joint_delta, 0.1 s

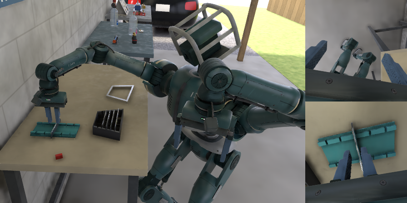R joints 117 40 -117 72 -68 89 -24, 549 -301 64, -1 0 -100, 77 -64 -1, 20. L joints 152 50 -123 92 -52 107 -116, 396 300 241, 0 0 -100, 47 -88 0, 110. Torso joints 251. Base. Camera 845 588 656, -60 -64 -48, -75 65 7

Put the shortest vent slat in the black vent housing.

R488502498505492485502500 B500500500
